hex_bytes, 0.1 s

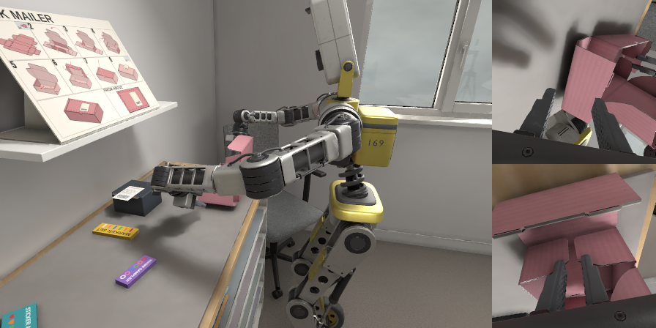R -35 467 1181, -10 90 -43, 97 0 -23, 19. L -134 451 854, 38 61 70, 14 -78 60, 46. Base. Camera 543, 0 37 93, 100 -1 0

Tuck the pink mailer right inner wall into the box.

800800800800800800C91800800800800800800950800800800
